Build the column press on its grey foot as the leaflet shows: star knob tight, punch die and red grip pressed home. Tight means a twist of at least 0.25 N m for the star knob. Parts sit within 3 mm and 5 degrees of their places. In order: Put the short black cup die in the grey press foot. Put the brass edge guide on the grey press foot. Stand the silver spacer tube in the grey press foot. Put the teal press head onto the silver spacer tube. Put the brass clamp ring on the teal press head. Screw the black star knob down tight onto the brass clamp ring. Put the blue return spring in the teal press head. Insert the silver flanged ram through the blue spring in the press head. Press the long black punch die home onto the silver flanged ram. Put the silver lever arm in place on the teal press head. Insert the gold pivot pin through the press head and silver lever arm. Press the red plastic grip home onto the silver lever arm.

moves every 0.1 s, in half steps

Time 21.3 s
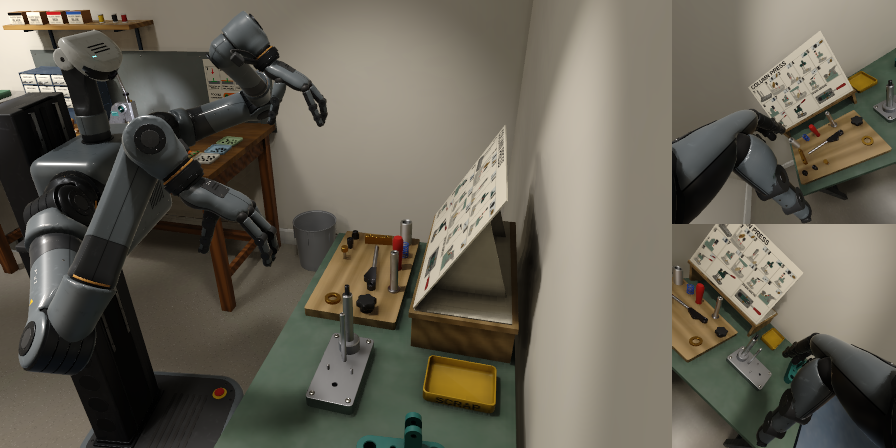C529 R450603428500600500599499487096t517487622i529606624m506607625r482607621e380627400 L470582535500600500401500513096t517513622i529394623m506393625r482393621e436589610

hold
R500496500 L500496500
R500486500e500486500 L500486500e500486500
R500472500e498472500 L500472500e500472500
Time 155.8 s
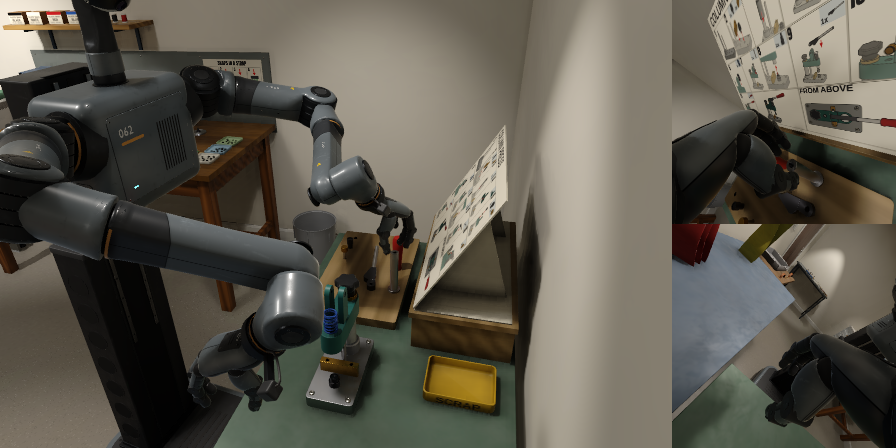C529 R451638379497599514403494523056t517510623i527583625m506583625r487540567e399556383 L524646493500600500420500441034t517479623i526428625m506428624r487460566e481584564

L501552502
L500550500
L498542501t500498500i500503500m500503500e500510491
L498530501t500495500i500505500m500505500e501506493
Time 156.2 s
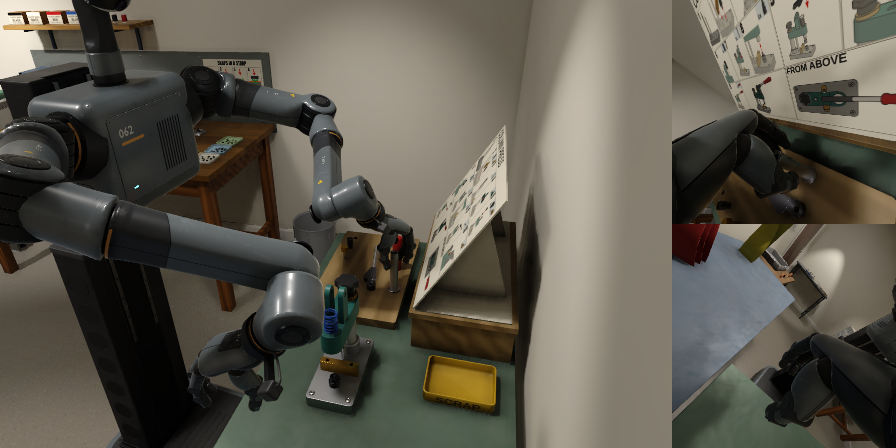C529 R451638379497599514403494523056t517510623i527583625m506583625r487540567e399556383 L524656493500600500420499440034t517479623i526428625m506429624r487460566e480588563

L500518500i500505500m500505500
L500510500t500496500i499505500m500505500
Lt500496500i499505500m500505500
Li499505500m500505500
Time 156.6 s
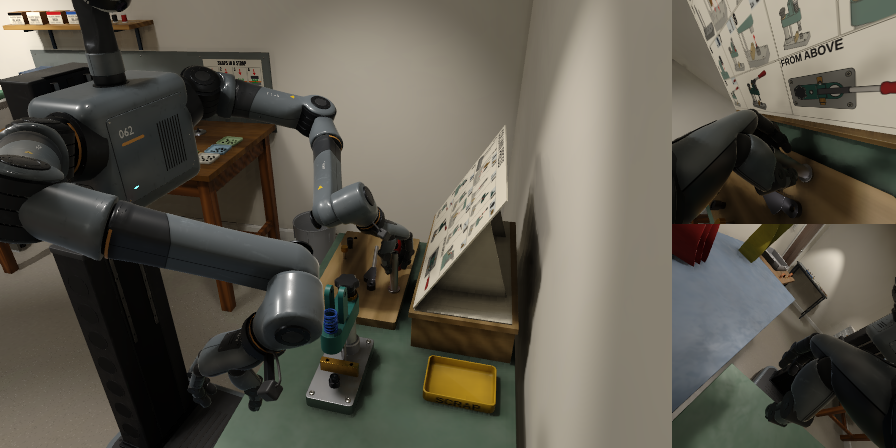C529 R451638379497599514403494523056t517510623i527583625m506583625r487540567e399556383 L524660493500600500420499441023t517474623i525434625m506435625r487460566e480589562

Lt500501500i499506500m500505500
Li499506500m500505500
Li499506500m500505500
Li499506500m500505500
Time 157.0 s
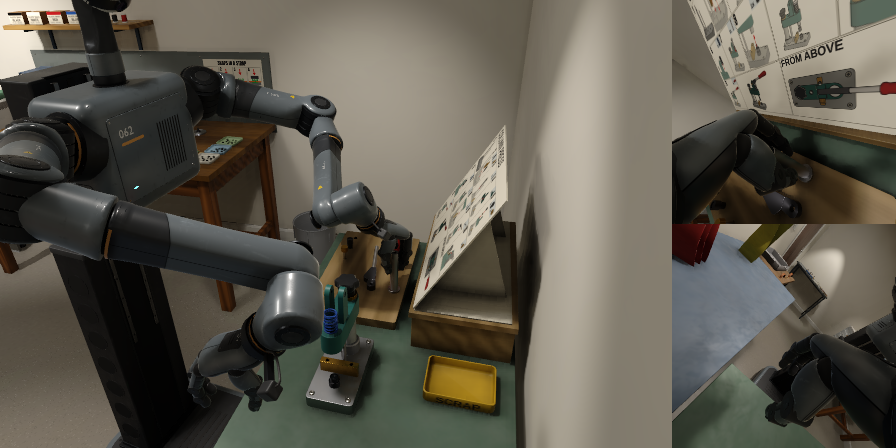C529 R451638379497599514403494523056t517510623i527583625m506583625r487540567e399556383 L524659493500600499420499441016t517474623i525442625m506442625r487460566e480589562

Lm500505500
Li500501499m500505500
Lt501492499i500505498m500502499
Lt502480495i499510496m500506496r500499498
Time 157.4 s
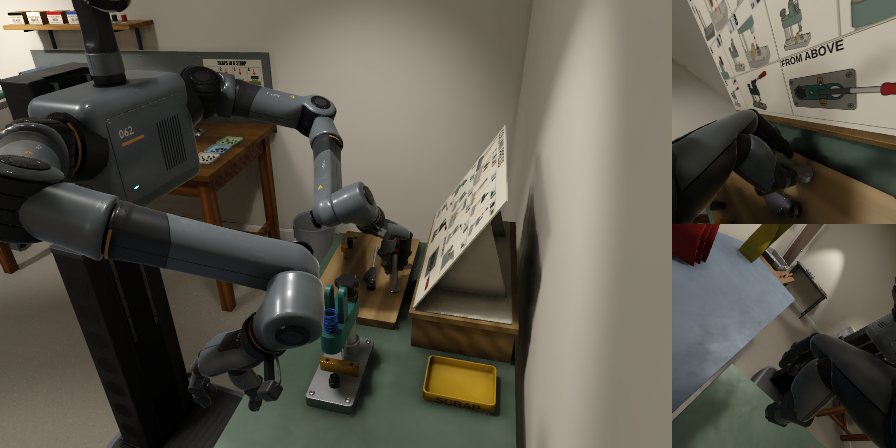C529 R451638379497599514403494523056t517510623i527583625m506583625r487540567e399556383 L524659493500600499420499441013t517475624i524444625m506446625r487460566e480589562

R501498502t500505500i500496500m500495500 L500498500t502475493i499512496m500508495r500500497
R503492505501504502500t500506500i500495500 L500490500t502478493i499513495
R505486513502510504500m500495500 L497478499497498504500t502478493i499514495m500510495r500500497
R508476523504516503500t500506500i500497500 L494462497491498509500t503475492i499516494m500511494r500500497
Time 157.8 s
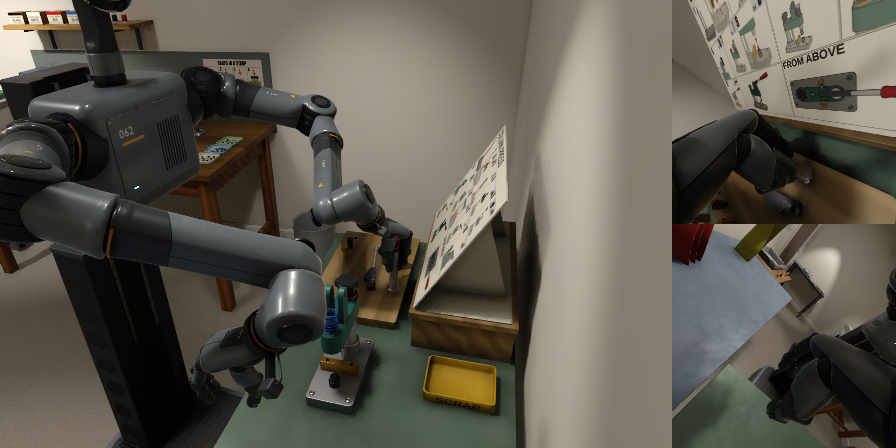C529 R451637381496599515404492527046t517515624i526578625m506578625r487540567e400556383 L524658493499600499420498440010t516471623i524444625m506446624r487460563e480588563

R510466531505522504500t500499500i500499500 L490452494485498515500t504472490i499517493m500513493
R513458541506528508500t500499500 L485448492480496522500t504469488i498519492m500514492r500500497
R516452546509532509500t500499500 L480454488476494527500
R519448549510536510500 L478460485475494529500t504470488r500499497e499484519
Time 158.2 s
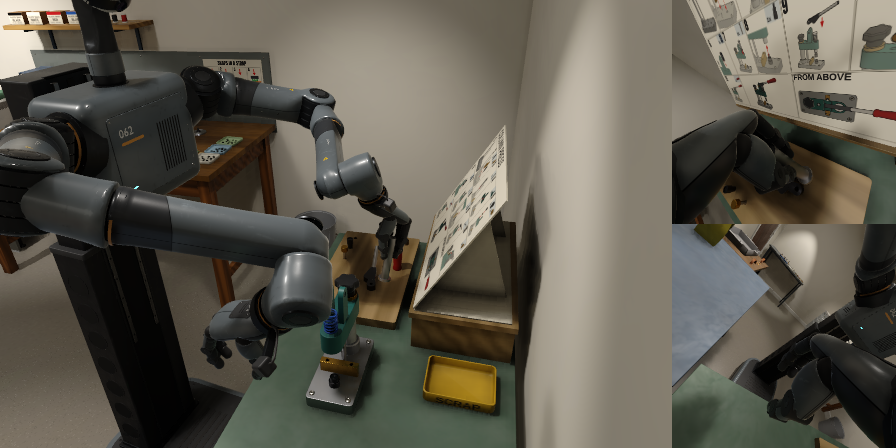C529 R454628389495598520411486545045t517516624i526577625m506577625r487540567e400554384 L520648491484598484424478439009t516471623i524445625m506446624r487460559e480585568

R518446547510538510500 L475466484475494529500e498488517
R519446549510536510500 L474466482475494529500e496492518
R519444549510536510500 L473470483475494529500r500499499e495498516
R520442550509536513500 L474472482475494529500e493502517
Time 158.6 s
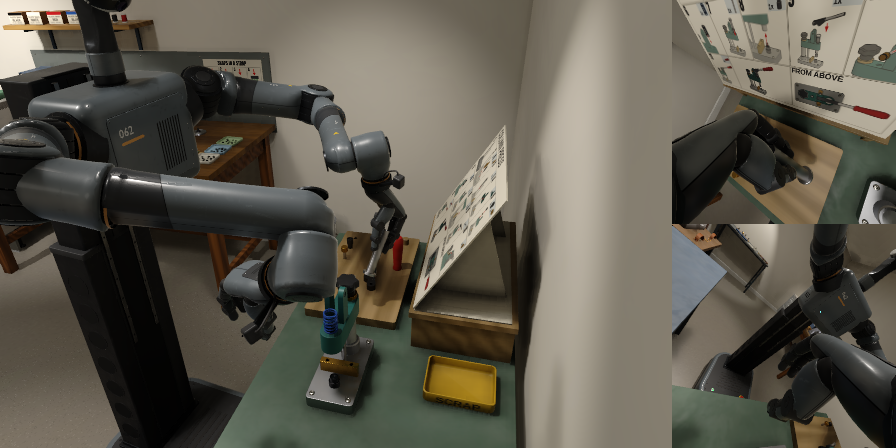C529 R459617400494596529428476566044t517516624i526577625m506577625r487540567e400551384 L514640486466587466434452442009t516471623i524445626m506446625r487459557e479583572

R522438549509536513500 L475474484473494530500e494502514
R523438551511536512500 L478474485475494529500e494502514
R524434553511536512500e487498493 L478476485475494529500e495504512
R525432555511534512500e483514489 L475478484475492529500
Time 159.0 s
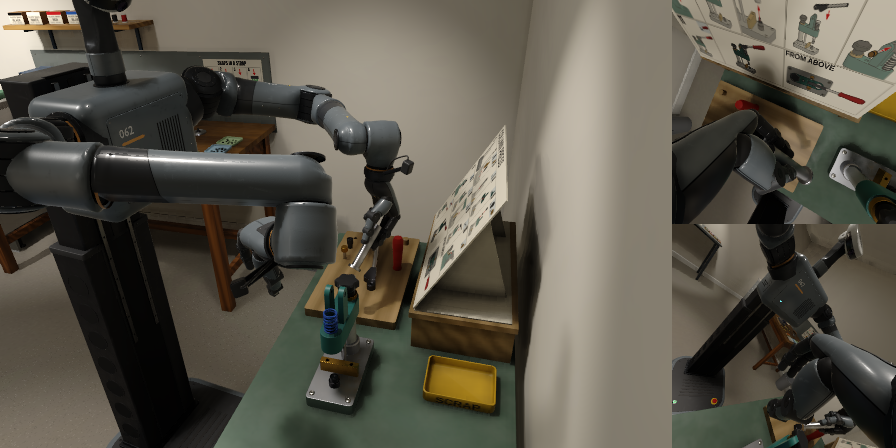C529 R464603412494593537451465580044t517516624i526577625m506577625r487540567e399548384 L509635482450570449450429451009t516471623i524445626m506446625r487458557e478584574

R527430554511534512500e483518489 L478478485475492529500
R527428554511536512500e483516489 L479480486475492529500
R527428554509536513500e481514490 L479482486475492529500
R527430554509536513500e486512491 L478482485475492529500
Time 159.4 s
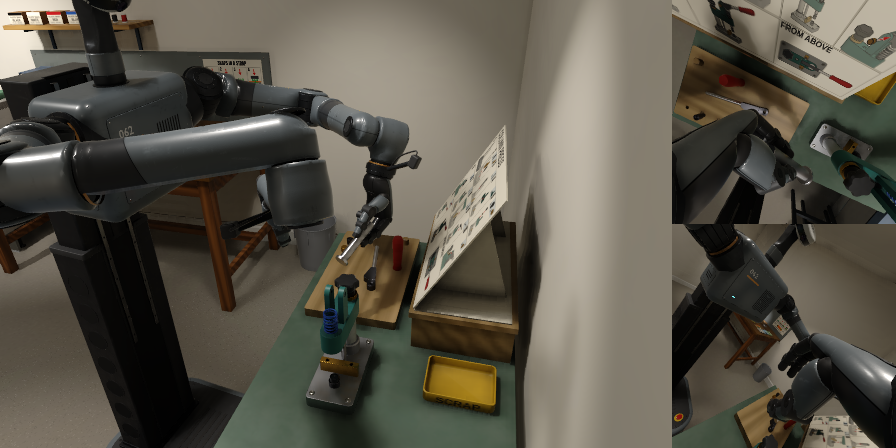C529 R469589422495590544474456586044t517516624i526577625m506577625r487540567e395551382 L504630478442550436468414462009t516471623i524445626m506446625r487458557e476587577

R526440552509534513500e487512493 L478482485476490531500
R522454549508534511500e485508492 L480482484476490531500
R518470547507530510500e485510492 L480482484477492528500
R512486539506524508500e485516492 L478482485477492528500
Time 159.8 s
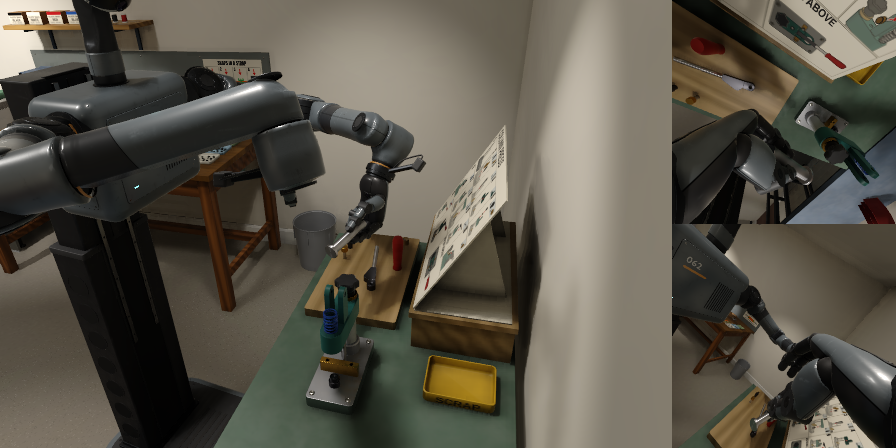C529 R475576435499586551503449586044t517516624i526577625m506577625r487540567e393553381 L499625474439521424493403479009t516471623i524444626m506446625r487458557e473591579

R509498529505518504500e490516494 L476482485475490529500
R506504520504510503500e494514497 L477482483475490529500
R501506511e496518497 L477480483475490529500
R500504504500502500500e496514497 L477480483475490529500
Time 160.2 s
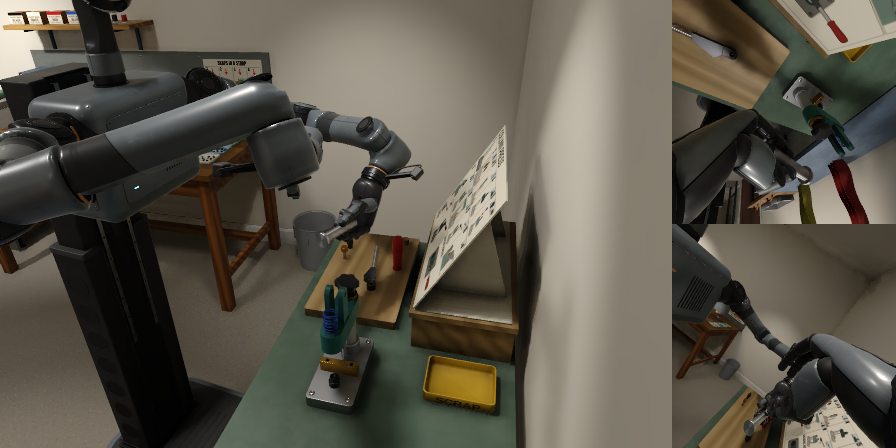C529 R477576439501585553511448584044t517516624i526577625m506577625r487540567e391556380 L494620470444494418516401497009t516471623i524444626m506446625r487458557e470597580

Re499510498 L474482482475490529500
L474482482475492529500
L474480482474492528500
R498500501 L473480480474490528500
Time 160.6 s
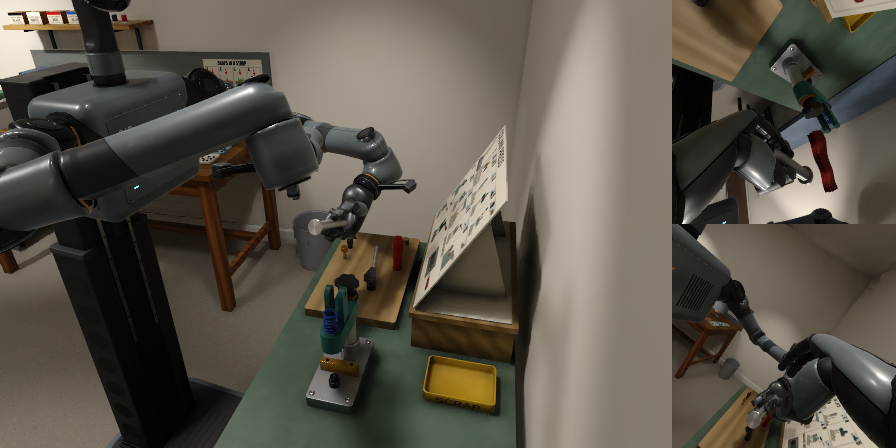C529 R477577439501585553512448584044t517516624i526577625m506577625r487540567e391558379 L489615465454467418536408517009t516471623i524444626m506446625r487458557e465605581

L473480480474490528500
L473480480473490526500t505471489i498520491r500499499
L473480480473492526500
L473480480473492526500
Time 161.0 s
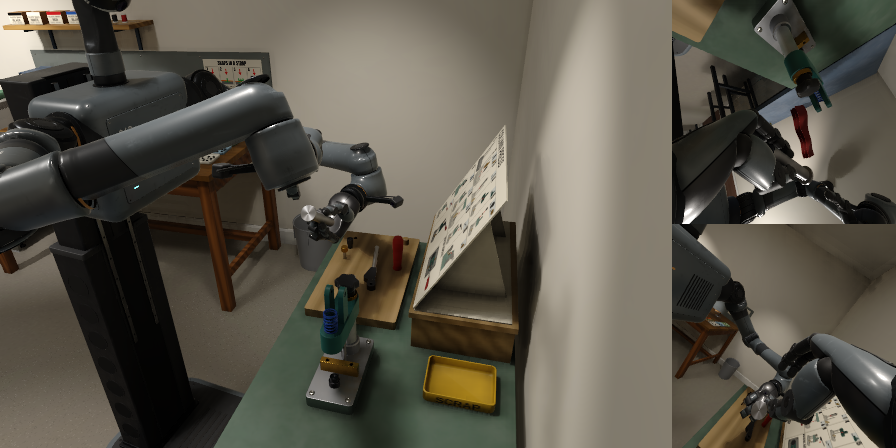C529 R477577440501585553512448584044t517516624i526577625m506577625r487540567e391558379 L485611462467446423550420534009t516471623i524445626m506446624r486457556e458614580

L474480477473490526500
L472478477471490527500
L473478478473492526500
L473480478475494525500e449550468
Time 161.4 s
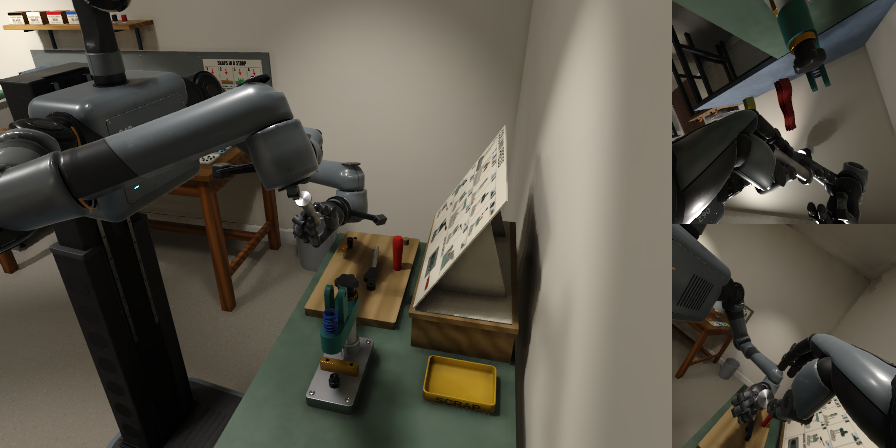C529 R477577439501585552512448584044t517516624i526577625m506577625r487540567e391558379 L479605456487425436562443554009t517471623i524445626m506446624r486457556e449624576

L476482481477494521500e445548466
L483486486483494516500
L492490493490496510500
L496496497
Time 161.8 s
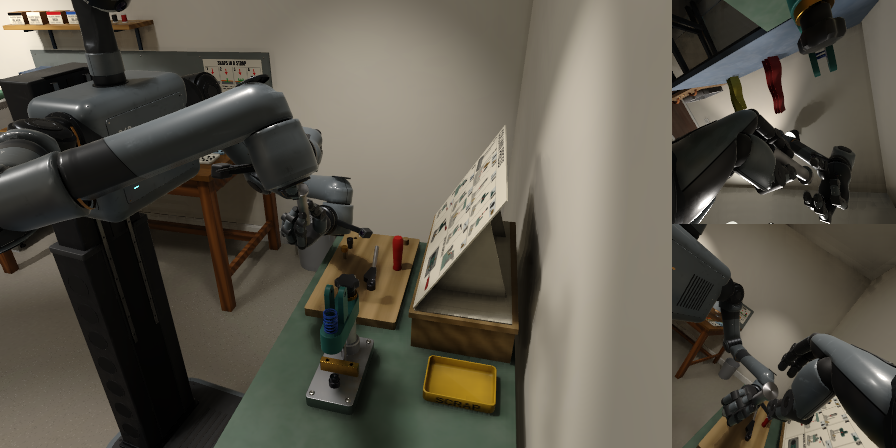C529 R477577439501585553512448584044t517516624i526577625m506577625r487540567e391558379 L476602454499416445565458563009t517471623i524445626m506446624r486457556e441631570

hold
hold
L497498499
hold
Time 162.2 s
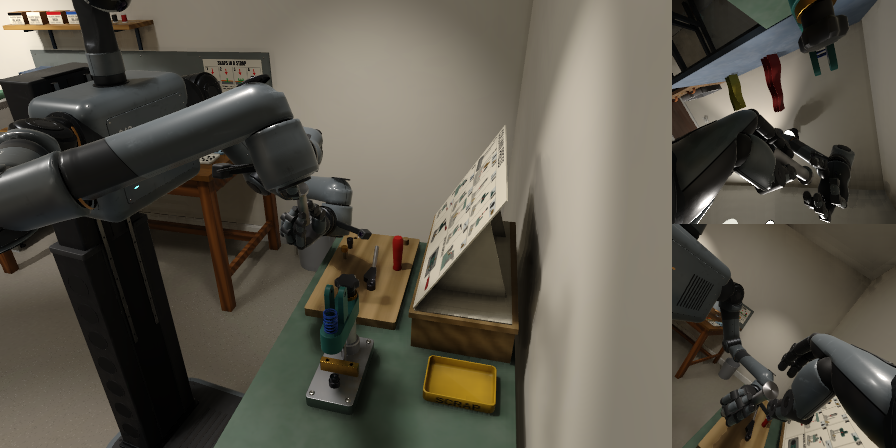C529 R477577439501585553512448584044t517516624i526577625m506577625r487540567e391558379 L476602454500416446565459563009t517471623i524445626m506446624r486457556e441631570

hold
R500502504497500499500
R499506510495500498500e497506499
R498512517492502498500e499514498
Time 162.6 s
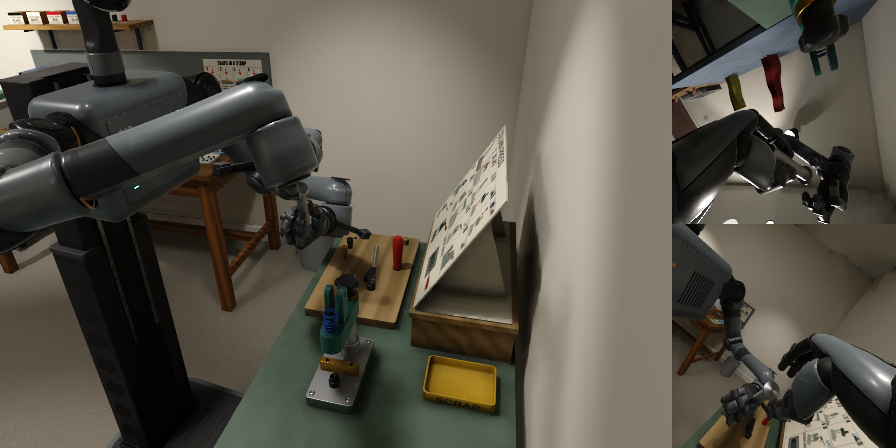C529 R477578441502586550512450586044t517516624i526577625m506577625r487540567e391558379 L476602454499416446565459563009t517471623i524445626m506446624r486457556e441631570

R499518519490502499500e502518499
R499522519493500499500e504526500
R500524516t500503500i500497500m500497500e503532501
R499520512t500505500i499495500m500495500e504526498
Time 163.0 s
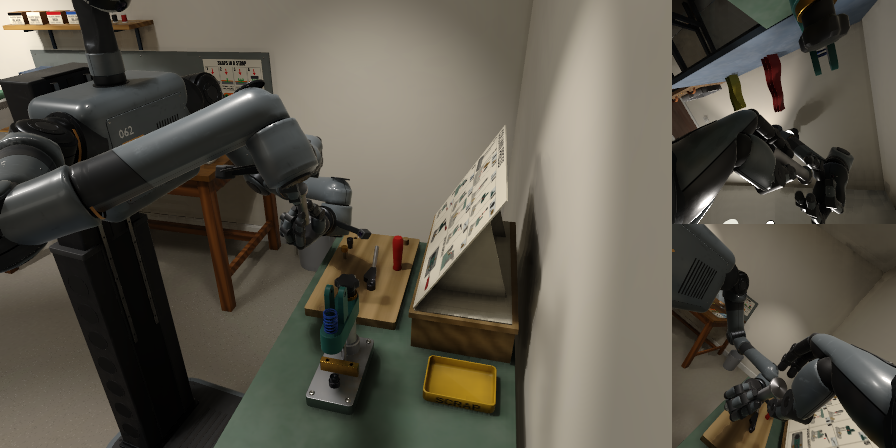C529 R477583444503588547512454588041t517518624i526576625m506576625r487540567e392563379 L475602454499416446565459563009t517471623i524445626m506446624r486457556e441631570

R499512507i499495500m500495500e502520499
R499504503t500504500i499495500m500495500
Rt500504500i499494500m500495500
Rt500504500i499494500m500495500
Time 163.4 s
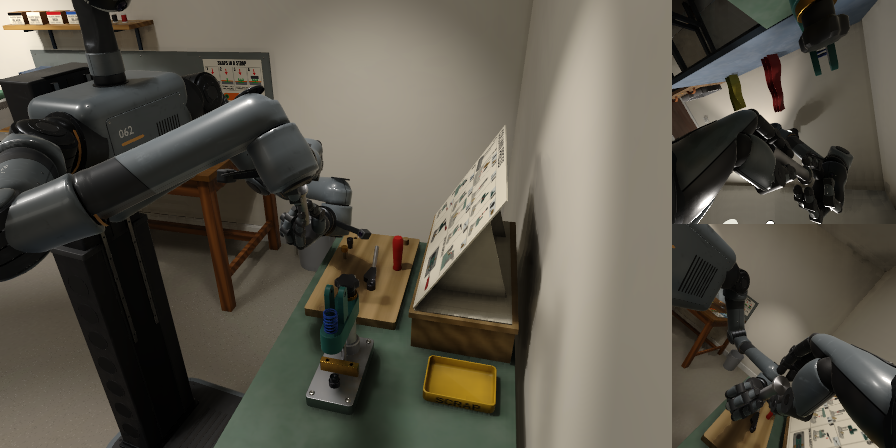C529 R477584445503588547512453588030t517523624i525569625m506569625r487540567e392566379 L475602454499416446565459563009t517471623i524445626m506446624r486457556e441631570

Rt500504500i499494500m500495500
Rt500499500i499494500m500495500
Rt500499500i500499500m500495500
Rm500494500
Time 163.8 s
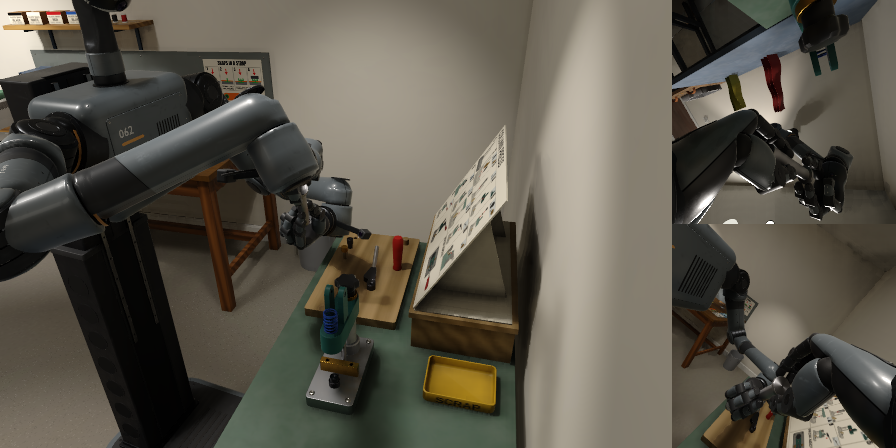C529 R477584445503588547512453588026t517522624i525565625m506564625r487540567e392566379 L475602454499416446565459563009t517471623i524445626m506446624r486457556e441631570

Rt500502500i500498500m500499500
Rt501513497i499492498m500496497r500500499
Rt502524494i499487496m500491495r500500497
Rt502525493i499487496m500490495
Rt502522494i499488496r500500497
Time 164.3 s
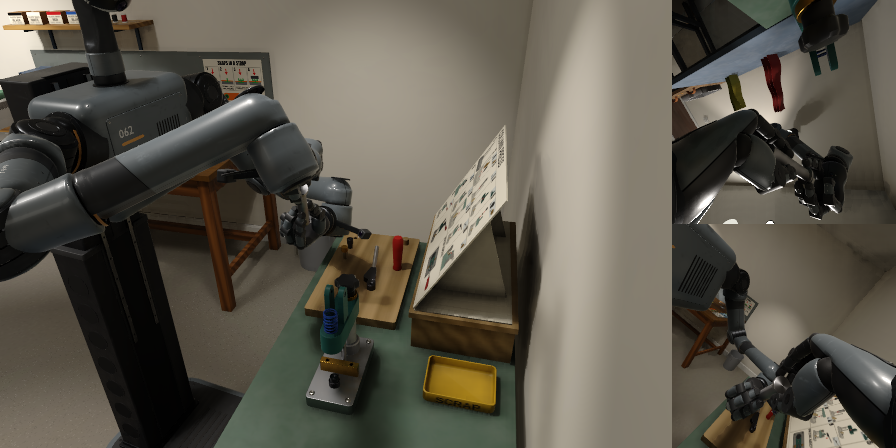C529 R477584445503588547512453588022t516525623i525563625m506563624r487540564e392566379 L475602453499416446565459563009t517471623i524445626m506446624r486457556e441631570

Rr500500497
Rr500500497
Rr500500497 L498500501t503478493i499516494m500510495
Lt501492498i500505498m500504498
Rr500501497 Lt500501500i500499500m500499500
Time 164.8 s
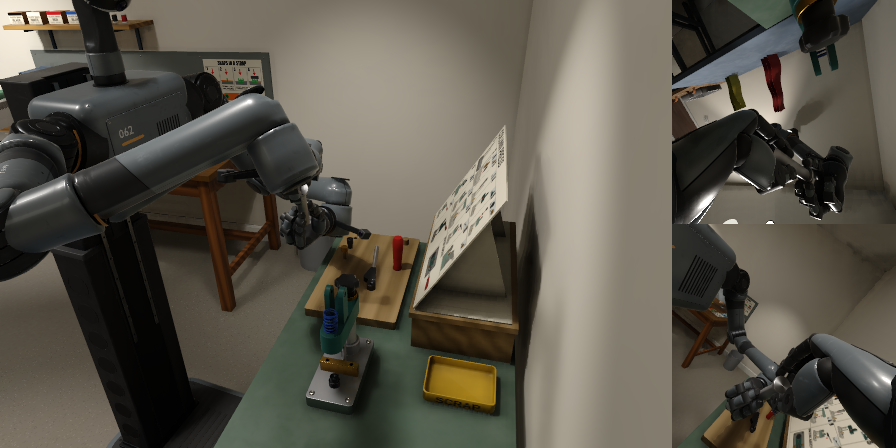C529 R477584445503588547512453588022t516525623i525563625m506563624r487540560e392566379 L475602454500416446565459563010t517471623i524444626m506446625r486457556e441631570

L501500502t500501500i500499500m500499500
Lt500501500i500498500m500498500
Rr500501499 L500500500t500502500i500498500m500498500
Lt500505500i501492500m500493500r500501502
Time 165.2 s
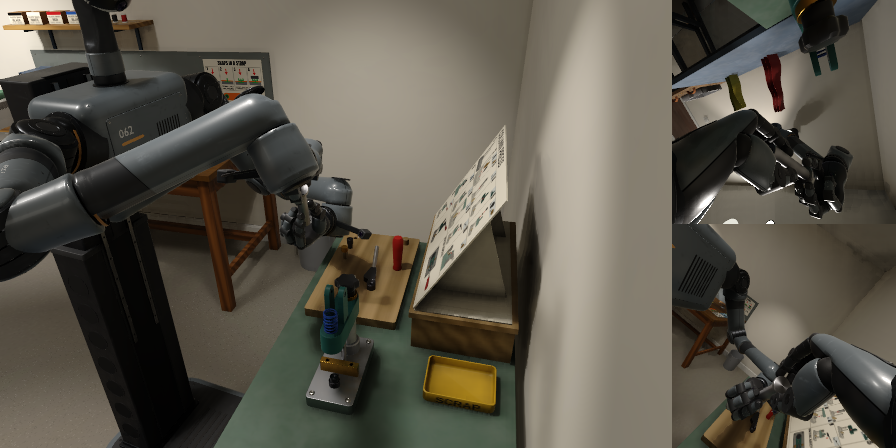C529 R477584445503588547512453588022t516525623i525563625m506563624r487542558e392566379 L476602454499416446565459563015t517473624i525441626m506443625r486457556e441631570

Lt500509500i501485499m500486500r500501505
Lt500506500i501487499r500501505
Lt500501500i501494499r500501505
Lt500497500r500501505
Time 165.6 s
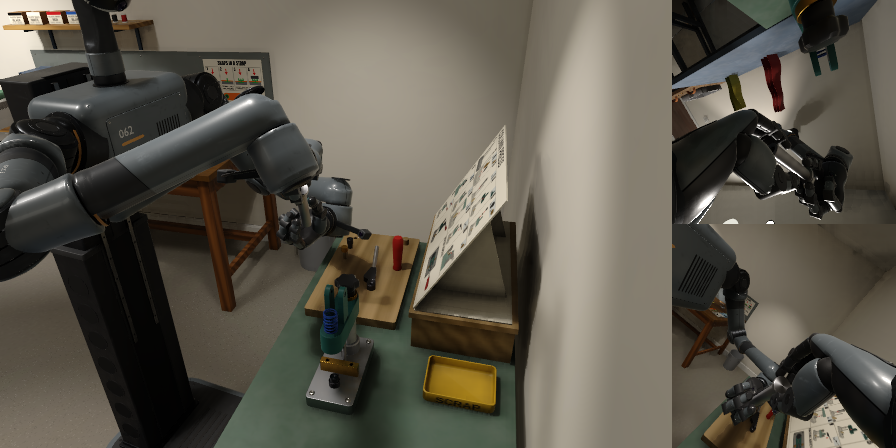C529 R477584445503588547512453588022t516525623i525563625m506563624r487542557e392566379 L476602454499416446565459563035t517480624i526428625m506430625r487458561e441631570

Li500502500r500501505
hold
hold
hold
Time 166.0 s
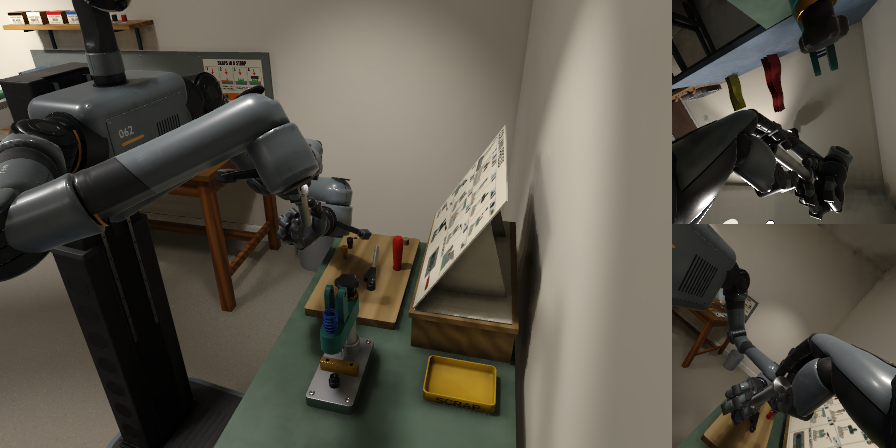C529 R477584445503588547512454588022t516525623i525563625m506563624r487542557e392566379 L476602454499416446565459563031t517477624i526429625m506429625r487459566e441631570

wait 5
L498506505
L499516512
L500528521
R501498502500502500500 L501540527
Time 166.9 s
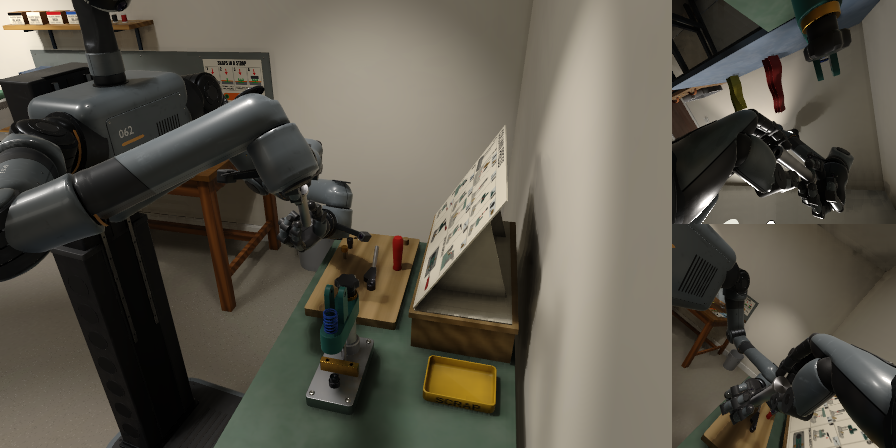C529 R477584445503588547512453588022t516525623i525563625m506563624r487542557e392566379 L475606456499416446565459563031t517477624i526429625m506429625r487459566e439632571

R500498500498504501500 L501546531500502496500
R501500497496506502500 L501550536500502491500
R504500495495512503500 L504544537502504483500
R509502495491518505500 L506536536503508476500
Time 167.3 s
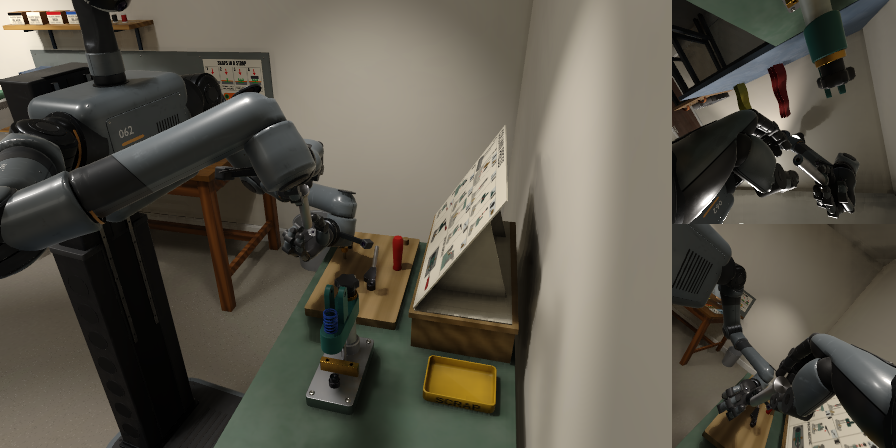C529 R477584444504590544517456588022t516525623i525563625m506563624r487542557e391565379 L476616463493417445564454562031t517477624i526429625m506429625r487459566e437632574

R511502494488524507500 L509526534504510469500
R512500493486530508500 L510518531504510466500
R515500490484532509500 L510512531505512463500
R515500490484532509500 L512508530505512463500
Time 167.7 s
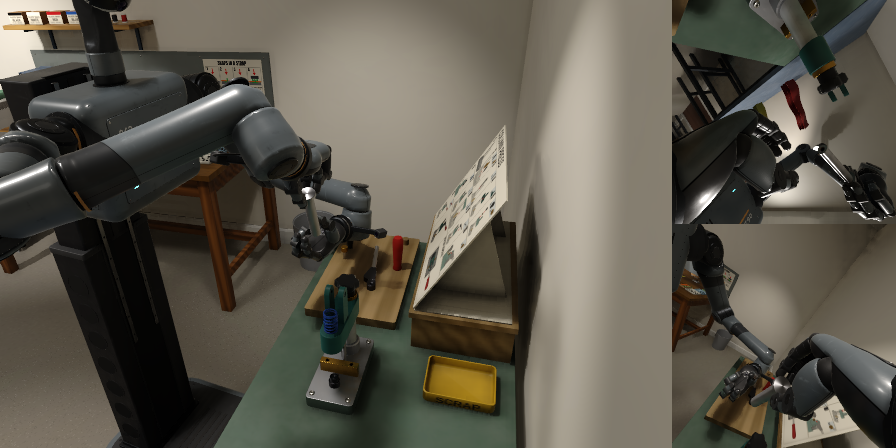C529 R480585442506594534538467586022t516525623i525563625m506563624r487542557e388560378 L477621470468424444555437555031t517477624i526429625m506429625r487459566e443628576

R516498491484534509500t504525492i499486495m500489496r500501499 L512506530505512463500
R517498493485536510500t503524493i499487496m500490496 L511506528505510463500
R517498493485536510500t503523493 L511504528505510463500
R516496491487534509500t503526492i499485495m500488495e496466505 L511502528505512463500
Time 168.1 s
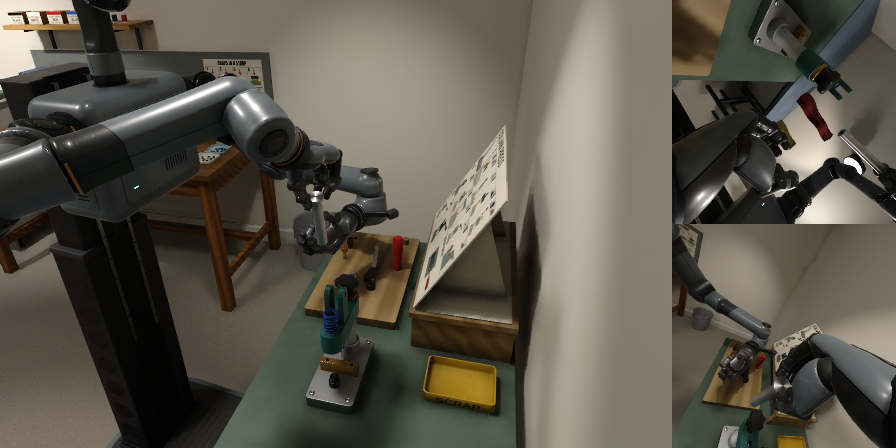C529 R484586440506598521561480576021t517525623i525563625m506563624r486543556e386554378 L479623477444438445539422548031t517477624i526429625m506429625r487459566e450623578

R515494490489536508500t504529490i499484494m500487494 L512502530505512463500
R515494490489536508500t504527491m500488495 L512502530505512463500
R514494492490536507500t503523493i499487495m500490496 L512500530505512463500
R515494490492538506500t503526492i499486495m500488495 L512500530505512463500
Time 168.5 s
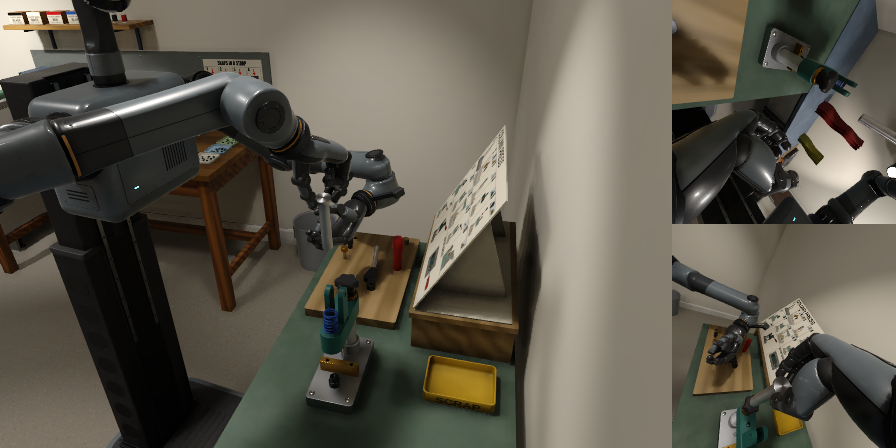C529 R488585437503599512581490558021t517525623i525563625m506563624r486543556e386548380 L481624484425458449520412542031t517477624i526429625m506429625r487459566e455617580

R514494488491538505500t503523493i499487496m500490496 L511502528502510462500
R513494486493538504500t503526492i499486495m500488495 L512502527502510462500
R512496484494538501500t504529490i499484494m500487494 L513502532505512463500
R509498484494538501500t504527491m500488495 L513500532505512463500
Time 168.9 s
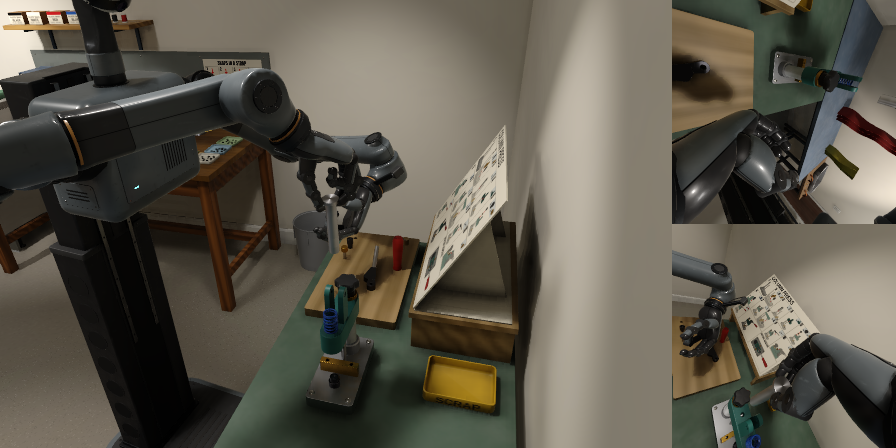C529 R491584434503600506594495534021t517525623i525563625m506563624r486543556e387546380 L483625490412483455498408539031t517477624i526429625m506429625r487459566e458612583

R507500480494538501500t503523493i499487496m500490496 L513502532503510464500
R506502481496536500500t503526492i499486495m500488495 L512502530502510465500
R502500487497522499500t504529490i499484494m500487494 L506500520502508478500
Rt504530489i499483494m500486494
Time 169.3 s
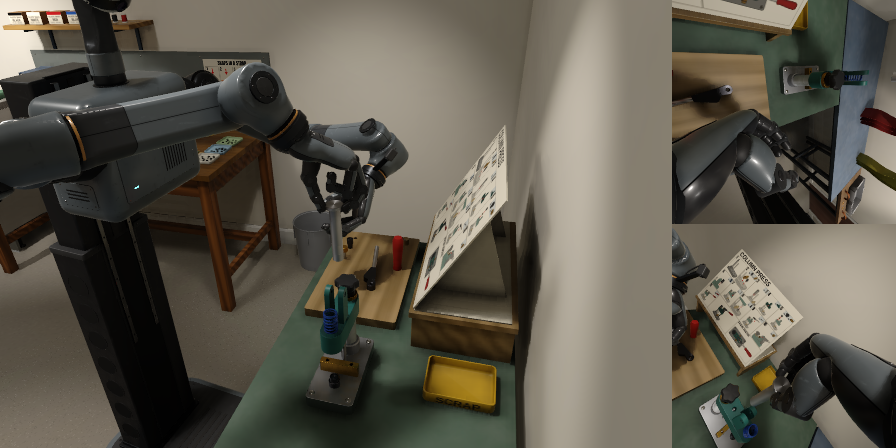C529 R492585430503600503599496510021t517525623i525563625m506563624r486543556e387545381 L486626496408504462480409537031t517477624i526430625m506429625r487459566e459608586

R499498498500502500500t503527491i499485495m500488495
Rt503521494i499488496m500491496
hold
L500500500
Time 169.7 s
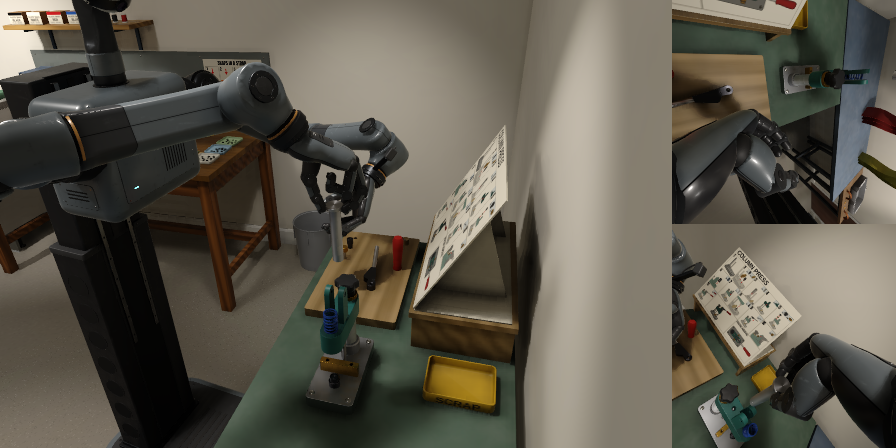C529 R492585430503600503599496509021t517525623i525563625m506563625r486543556e387545381 L486626496408505462480409537031t517477624i526429625m506429625r487459566e459608586

Rt502521494
R498498501
hold
hold
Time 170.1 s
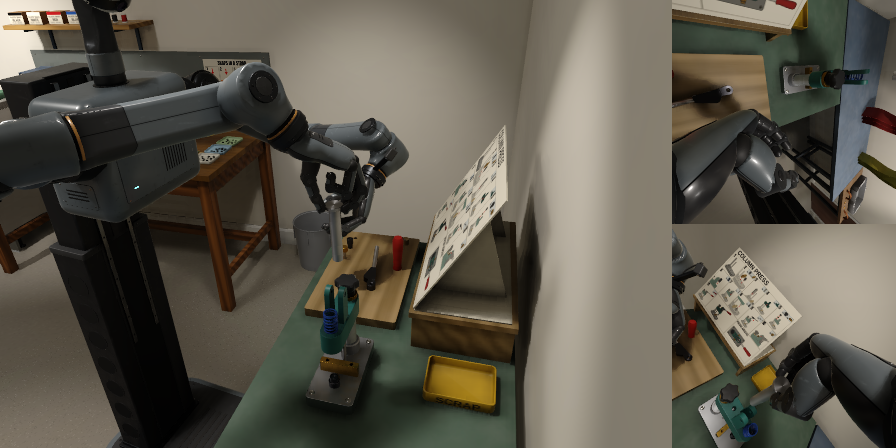C529 R492585430503600503599496510021t517525623i525563625m506563624r486543556e387545381 L486626496408505462480409537031t517477624i526429625m506429625r487459566e459608586

R498504488498516501500 L505500513500504484500
R496512475498532501500 L511502528503508467500
R493522470498538501500 L513502536502510462500
R489530467498538501500e495500498 L510504535502512462500
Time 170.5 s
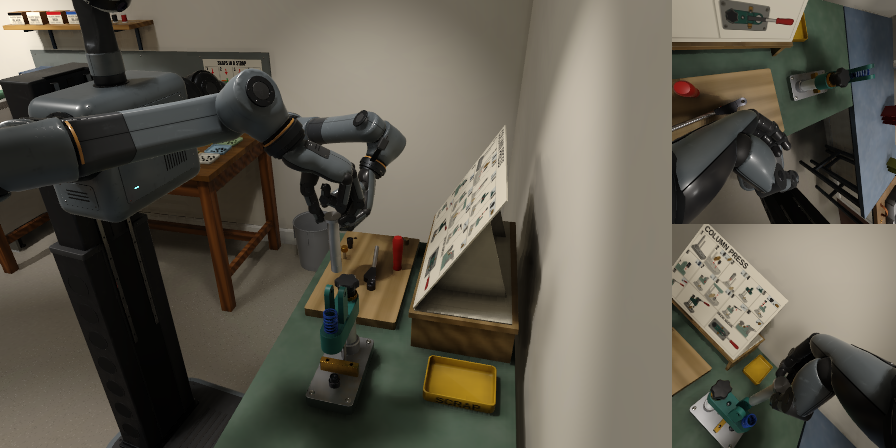C529 R491588425503600501599497487021t517525623i525563625m506563624r486543556e387545380 L488628502409526468463415538031t517477624i526430625m506429625r487459566e458606590

R487538468498536501500t502523493i499487495m500490496 L512504535502512462500
R489542472498532501500t502521494i499487496 L514504535503510464500
R490544478499526503500 L513504536503510464500
R492538486499520503500 L513506536502512462500
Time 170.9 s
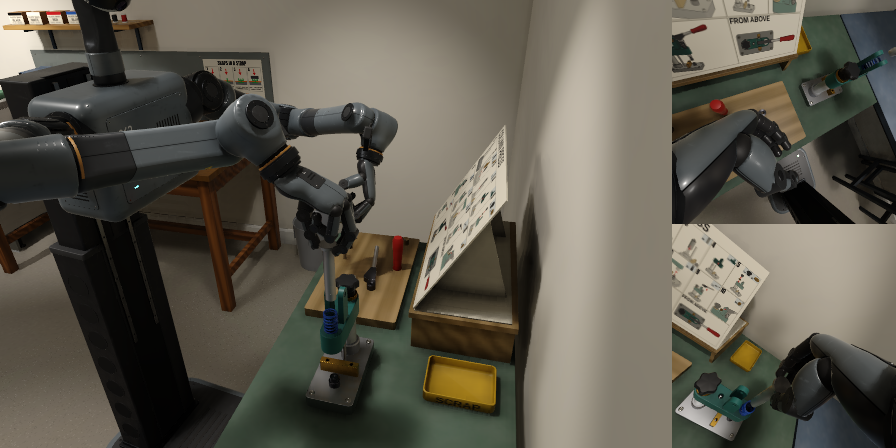C529 R489598419502600500594498466021t516525623i525563625m506563625r486543556e386547380 L491630510417551476444428540031t517477624i526430625m506429625r487459566e456601596

R494526492499512503500 L513506536502512462500
R496518497 L514506538503510464500
L514506538503510464500
R500500500 L513508536502512462500
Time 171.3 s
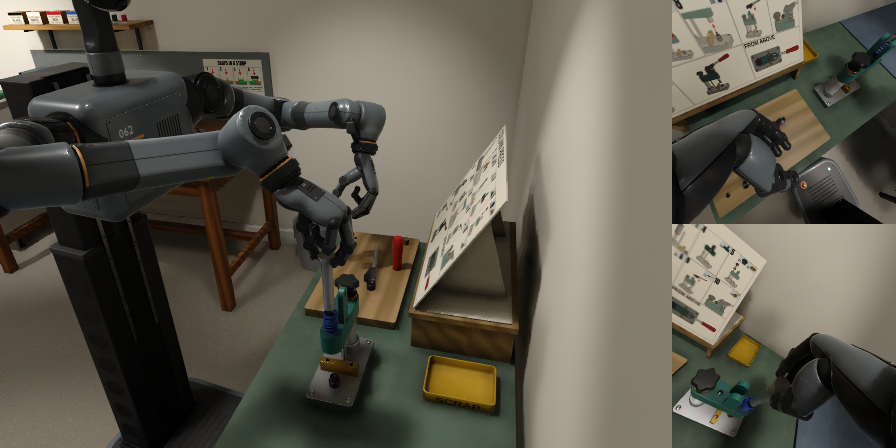C529 R488601418501600500593499462021t516525623i525563625m506563625r486543556e387549379 L494631517430570483432442544031t517477624i526430625m506429625r487459566e451598603

L513508536502512462500
L514508538503510464500
L514508538503510464500
L514508538505512463500
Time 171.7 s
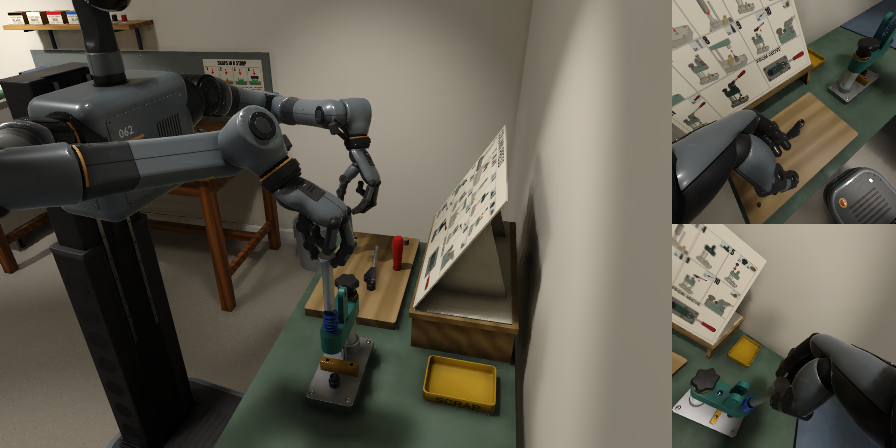C529 R488601418501600500593499462021t516525623i525563625m506563625r486543556e387549379 L499634526454588491422464551031t517477624i526430625m506429625r487459566e443595609

L514510538505512463500
L514510538505510463500
L512510539505510463500
L512510539503512464500
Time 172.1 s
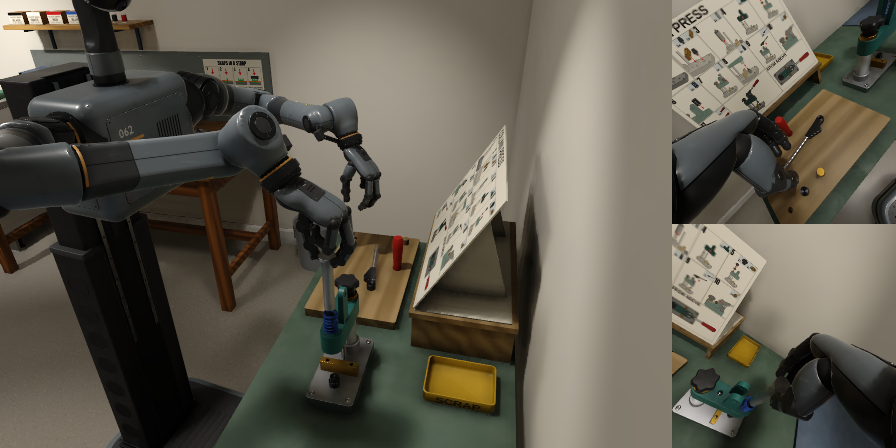C529 R488601418501600500593499462021t516525623i525563625m506563625r486543556e387549379 L502636533476597497419482556031t517477624i526430625m506429625r487459566e433593615

L512510535504510466500
L509510529504508470500
L505508522503506480500
L503506514502504487500
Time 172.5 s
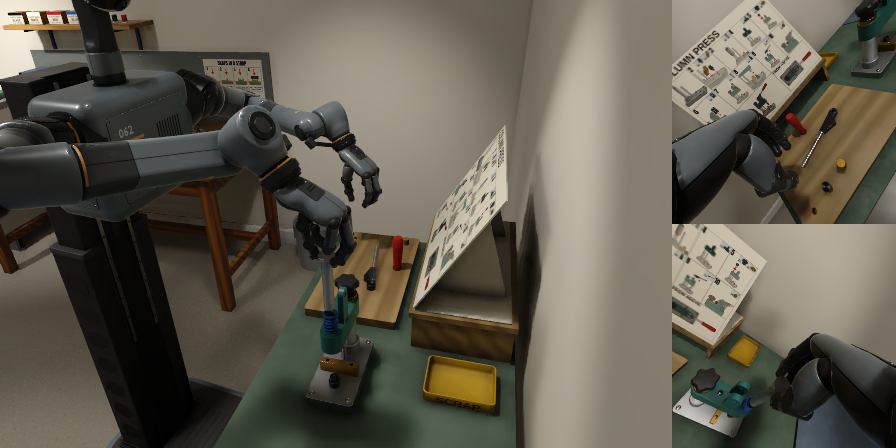C529 R488601418501600500593499462021t516525623i525563625m506563625r486543556e387549379 L505638539497600500421498562031t517477624i526430625m506429625r487459566e423594618

hold
hold
R500498500500502500500 L500500500
hold
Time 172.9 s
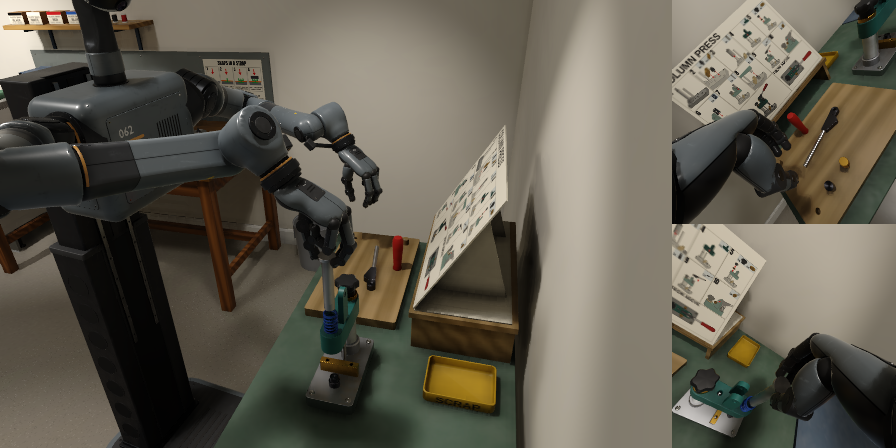C529 R488601418501600500592499462021t516525623i525563625m506563625r486543556e387549379 L505638540500600500422500562031t517477624i526430625m506429625r487459566e422595618

hold
R498500501499498498500
R498504501
R497510499499498498500
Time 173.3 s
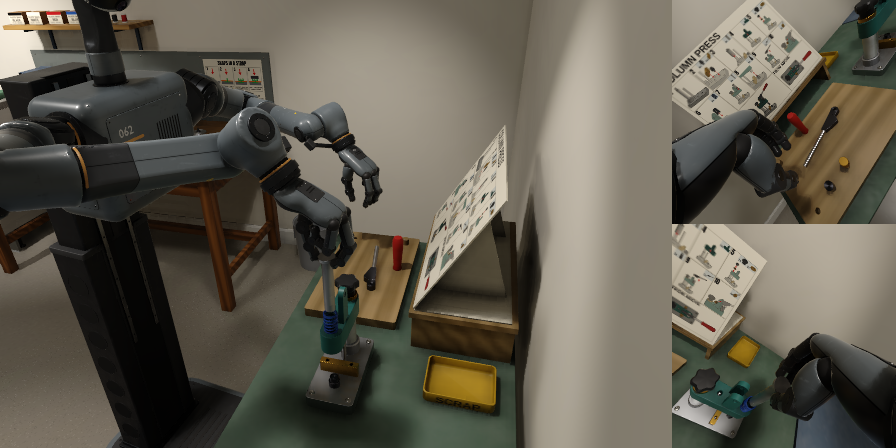C529 R488602418502600499593498463021t516525623i525563625m506563625r486543556e386549379 L505638540499600500422499562031t517477624i526430625m506429625r487459566e422595618

R497512499
R497514499501500497500
R498512501501500497500
R498510501
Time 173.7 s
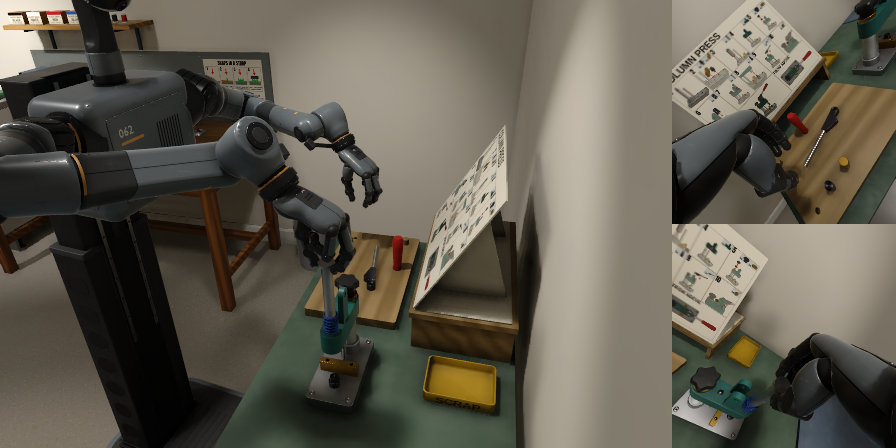C529 R488605418503600499593497463021t516525623i525563625m506563625r486543556e386551379 L505638540499600500422499562031t517477624i526430625m506429625r487459566e422595618

R500508500t503521494
hold
hold
hold
R498500501
